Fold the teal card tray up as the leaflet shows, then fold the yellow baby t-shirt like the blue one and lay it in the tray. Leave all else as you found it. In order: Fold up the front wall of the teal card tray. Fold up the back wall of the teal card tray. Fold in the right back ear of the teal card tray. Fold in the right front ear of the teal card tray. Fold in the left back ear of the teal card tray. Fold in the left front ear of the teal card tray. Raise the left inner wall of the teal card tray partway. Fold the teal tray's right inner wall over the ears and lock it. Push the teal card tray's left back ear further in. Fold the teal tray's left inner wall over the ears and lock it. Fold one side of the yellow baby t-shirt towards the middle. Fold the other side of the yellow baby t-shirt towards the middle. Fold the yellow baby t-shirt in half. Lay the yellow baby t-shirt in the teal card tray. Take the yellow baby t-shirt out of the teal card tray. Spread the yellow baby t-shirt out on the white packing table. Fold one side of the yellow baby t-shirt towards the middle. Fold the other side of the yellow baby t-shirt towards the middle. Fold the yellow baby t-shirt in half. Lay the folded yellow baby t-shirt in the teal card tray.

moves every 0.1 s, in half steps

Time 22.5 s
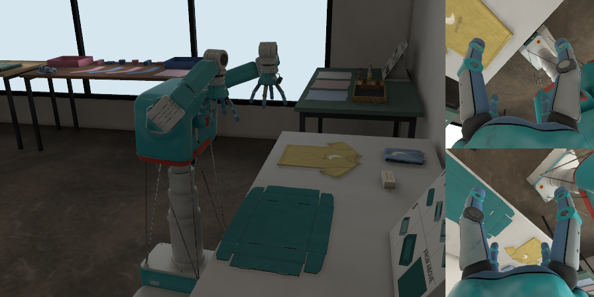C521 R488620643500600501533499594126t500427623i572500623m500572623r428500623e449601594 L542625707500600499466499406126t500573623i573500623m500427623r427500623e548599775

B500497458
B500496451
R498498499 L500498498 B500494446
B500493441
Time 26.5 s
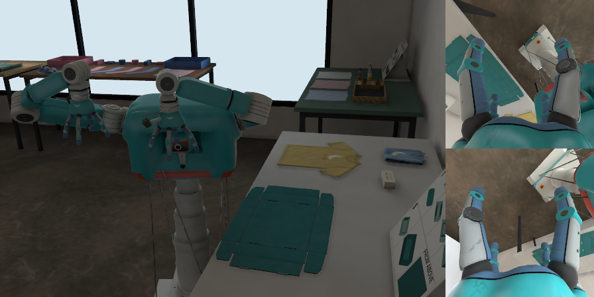C521 R378620607501600500600499495126t500427623i572500623m500572623r428500623e319601636 L454625574499600500400499505126t500573623i573500623m500427623r427500623e520599591

B568450523
B569452523
R500496502 B567453523
B565454523
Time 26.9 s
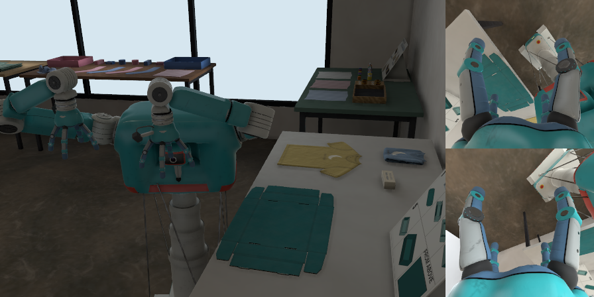C521 R376620576501600500600499495126t500427623i572500623m500572623r428500623e317601606 L452625544499600500400499505126t500573623i573500623m500427623r427500623e518599561

B561455523
L501496504 B557456523
B552457524
B546458524
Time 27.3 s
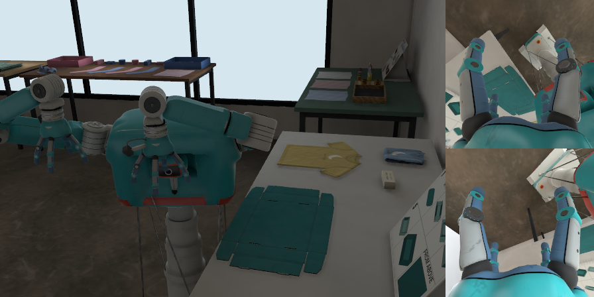C521 R375620552501600500600499495126t500427623i572500623m500572623r428500623e316601580 L451625519499600500400499505126t500573623i573500623m500427623r427500623e517599535

B539458524
B531459524
B523459524
B515459524
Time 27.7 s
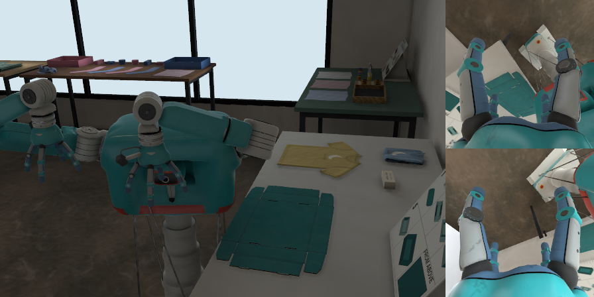C521 R374620539501600500600499495126t500427623i572500623m500572623r428500623e315601566 L450625506499600500400499505126t500573623i573500623m500427623r427500623e516599521

B506459524
B500459526
B497460525
B495462519
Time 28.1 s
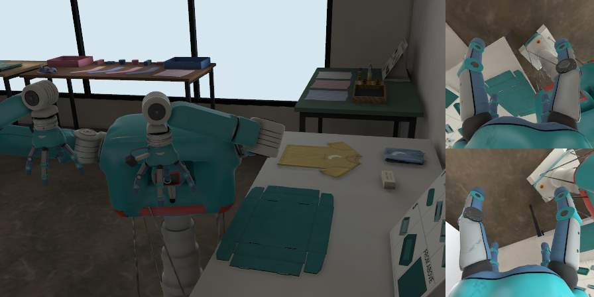C521 R378620533501600500600499502126t500427623i572500623m500572623r428500623e317601556 L456625505499600500400499499126t500573623i573500623m500427623r427500623e520599522

B495463521
L502498501 B495464523
R500498502 B496465533
B496466542
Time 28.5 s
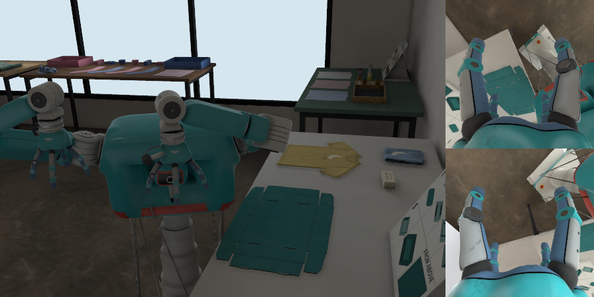C521 R384620528501600500599499511126t500427623i572500623m500572623r428500623e321601545 L465625507499600500401499490126t500573623i573500623m500427623r427500623e527599530

B495468550
R502498500 B495469557
B495472556
L500498502 B496475561
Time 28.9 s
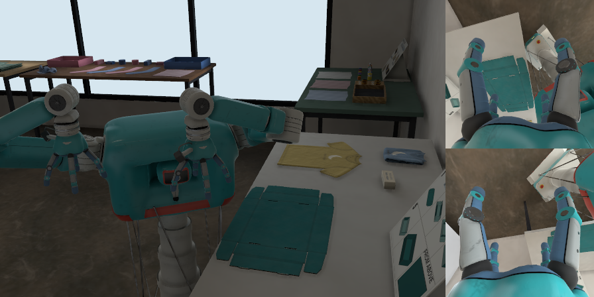C521 R396620520501600500596499526126t500427623i572500623m500572623r428500623e332601526 L479625512499600500403499474126t500573623i573500623m500427623r427500623e537599545

B497477568
B497479576
B497481581
B497484580
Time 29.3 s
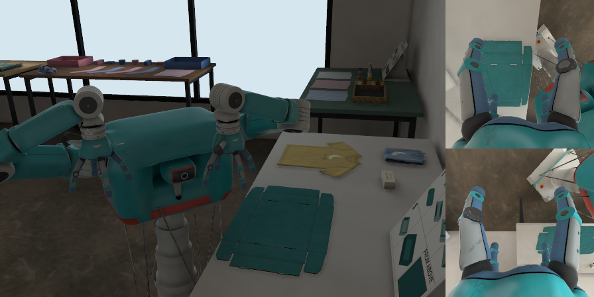C521 R417620510500600500587499550126t500427623i572500623m500572623r428500623e351601503 L500625524499600500413499451126t500573623i573500623m500427623r427500623e547599568

R500498502 B498487579
B499490580
R502498500 B500492585
L502498501 B500495586
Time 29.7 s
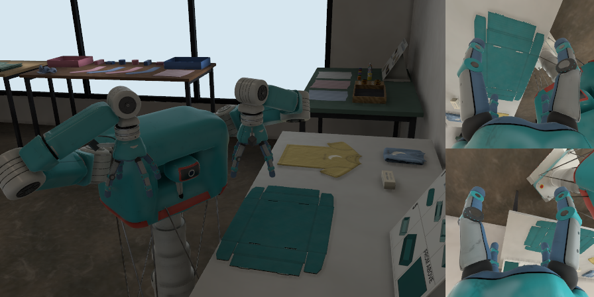C521 R439620507500600500573499569126t500427623i572500623m500572623r428500623e377601484 L516625539499600500427499432126t500573623i573500623m500427623r427500623e552599593

B501498583
B501501578
B502503576
B503506572
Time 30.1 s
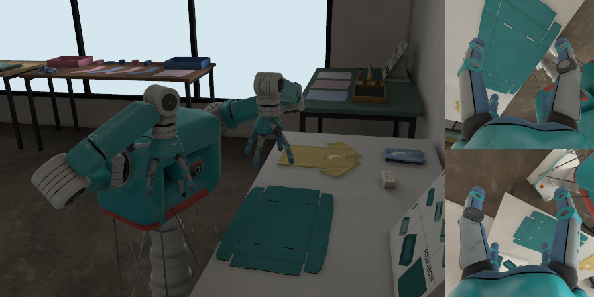C521 R459620507500600501557499582126t500427623i572500623m500572623r428500623e406601471 L527625555499600499442499419126t500573623i573500623m500427623r427500623e551599617

B502508568
B501510563
L496496501 B501513555
B502515547
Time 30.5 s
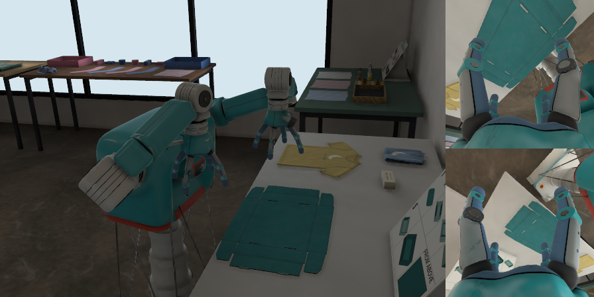C521 R480620511500600501539499592126t500427623i572500623m500572623r428500623e433601465 L536625572500600499461499408126t500573623i573500623m500427623r427500623e547599637

R500498500 B501516539
B499518530
B498519525
B498520523
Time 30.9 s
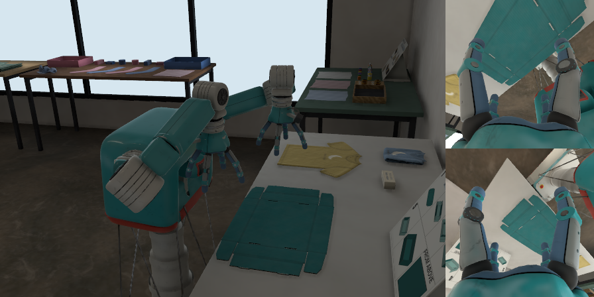C521 R488620514500600501531499595126t500427623i572500623m500572623r428500623e447601464 L539625579500600499469499405126t500573623i573500623m500427623r427500623e544599646

B499521517
L500498498
R496498501
hold
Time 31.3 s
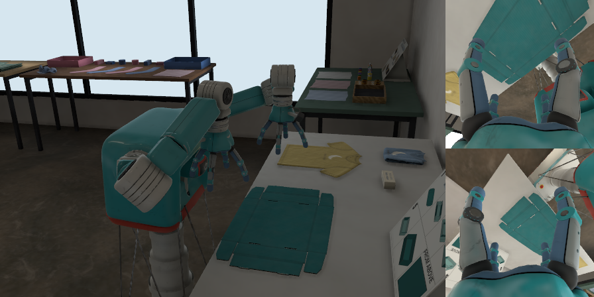C521 R490620515500600501529499596126t500427623i572500623m500572623r428500623e451601464 L540625581500600499471499404126t500573623i573500623m500427623r427500623e543599648

hold
hold
hold
hold
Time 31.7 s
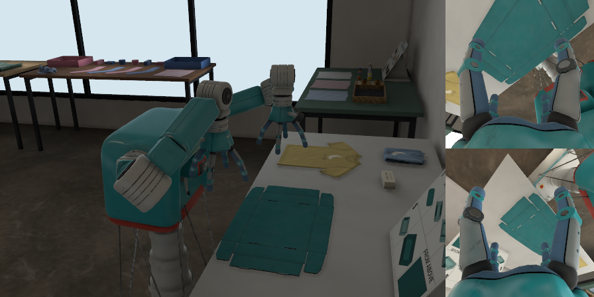C521 R490620515500600501529499596126t500427623i572500623m500572623r428500623e451601464 L540625581500600499471499404126t500573623i573500623m500427623r427500623e543599648

B500500500
Ri504500498r496500498
Ri512500494r488500494
Ri512500494r488500494
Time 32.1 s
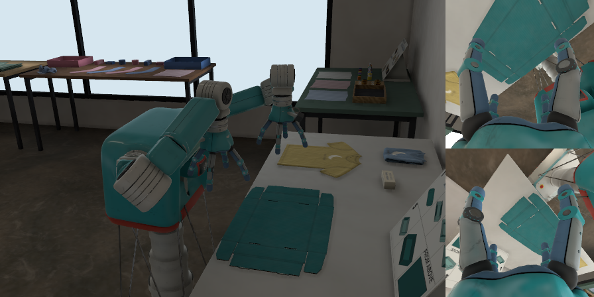C521 R490620515500600501529499596126t500427623i579500620m500572623r421500620e451601464 L540625581500600499471499404126t500573623i573500623m500427623r427500623e542599648

Ri515500491r485500491
Ri513500491r487500491
Ri511500492r489500492
Ri507500494r493500494
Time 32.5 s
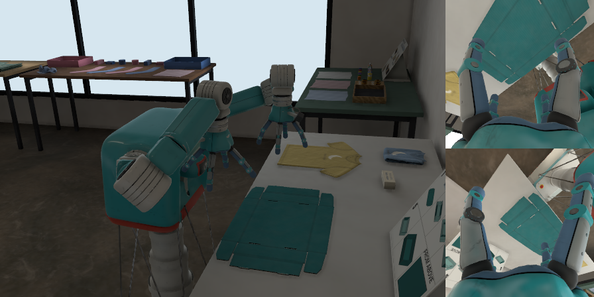C521 R490620515500600501529499596126t500427623i594500610m500572623r406500610e451601464 L540625581500600499471499404126t500573623i573500623m500427623r427500623e543599648

hold
R500498502t500504500m500496500 L498498500t500496500i496500500m500504500r504500500
R510500506500494500500t500512500m500488500e507494504 L499504502500498500500t500488500i488500500m500512500r512500500
R524502513500488500500t500512500e515488509 L499512504498494500500t500488500i488500500m500512500r512500500e503498514
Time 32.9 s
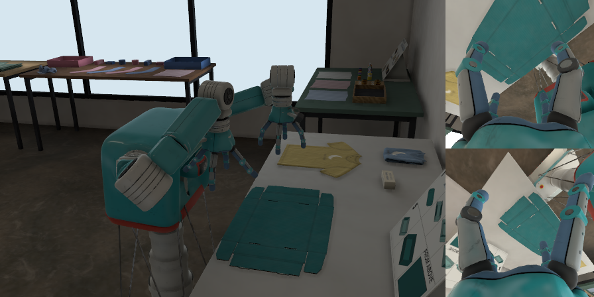C521 R492621516500600501526499597115t500435624i593500611m500564624r407500611e452601464 L540626581499600499472499404116t500565624i565500624m500435624r435500624e543600648

R540504519500482500500t500510499m500490499e526484514 L500522508497492503500t500490500i489500500m500511500r511500500e504494524
R551508524500478500500t500507500m500490500e535482518 L500526510497490503500t500494500i489500500m500511500r511500500e503494530
R556512525500476500500t500505500m500489500e538482521 L500530510497488503500t500495500i489500500m500511500r511500500e504496532
R556514525500474498500t500505500m500488500e537480524 L500530510495488503500t500495500i489500500m500511500r511500500e507506527
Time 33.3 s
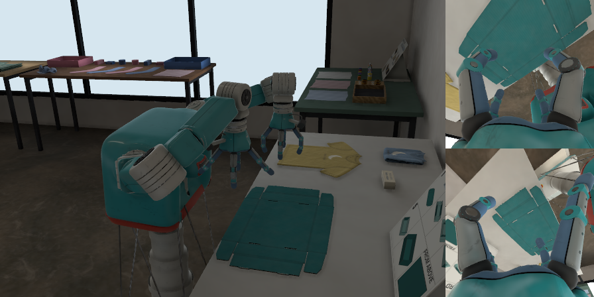C521 R503623521499600501510500600094t500445623i593500612m500552623r407500612e459597468 L540632583498600496480496402094t500556624i551500623m500449623r449500623e543598654

R554516526500474498500t500506500m500489500e533480525 L500530510495488503500t500494500i489500500m500511500r511500500
R554516526500474498500t500507500m500488496e537488524 L500530510497488503500t500493500i489500500m500511500r511500500
R551518524500474500500t500508500m500488492 L500530510497488503500t500492500i488500500m500512500r512500500
R551520524500474500500t500508500m500487489 L500530510495488503500t500491500i488500500m500512500r512500500
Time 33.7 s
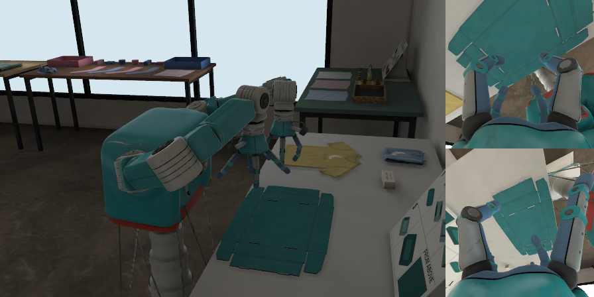C521 R513627525500600500492500600073t500452623i593500612m500538620r407500612e468595473 L541638585496600493487493401075t500548624i540500624m500460624r460500624e545602659

R551522522500476498500t500508497m500489491 L500530510495488503500t500491500i488500500m500512500r512500500
R549522523500476498500t500508494m500489495 L500530510497488503500t500489500i487500500m500513500r513500500
R547522523500474500500t500510492m500497498 L499530511497490503500t500488500i487500500m500513500r513500500
R547524523500474500500t500512491m500495500 L499530511497490505500t500487499i487500499m500513499r513500499
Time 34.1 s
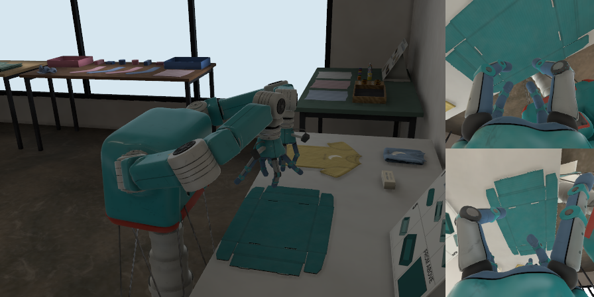C521 R526633531499600500471500596048t500465616i593500612m500526611r407500612e478598479 L541647587494599489497489401044t500533624i524500624m500476624r476500624e547607663

R545526522500474498500t500511494m500497500 L500530510497488503500t500487499i487500499m500513499r513500499
R542526520500474498500t500508496 L500530510495488503500t500487500i494500500m500506500r506500500
R542526518500474500500t500505499 L499530511495488503500t500488500i495500500m500505500r505500500
R542528520500474500500t500498501i503500498m500491496r497500498 L500530510497488503500t500495500i498500499m500502499r502500499
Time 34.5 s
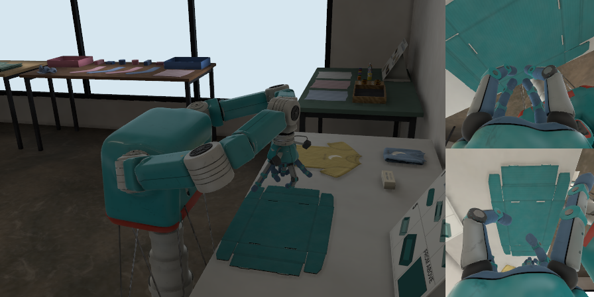C521 R536639535499600500453500588035t500475612i593500612m500523611r407500612e485602484 L542654589492599486507486401019t500518623i515500623m500485623r485500623e548611668

R540530519500474498500t500493502i504500497m500499500r496500497 L500530510497488503500t500492495i484500492m500516492r516500492e505530519
R537530517500476498500t500503499 L500530508497488503500t500497500i499500500m500501500r501500500
R536530520500476500500t500505499m500504502 L500530510495488503500t500493497i492500496m500508496r508500496
R536532520500474500500 L500530510495490503500t500487494i483500489m500517489r517500489
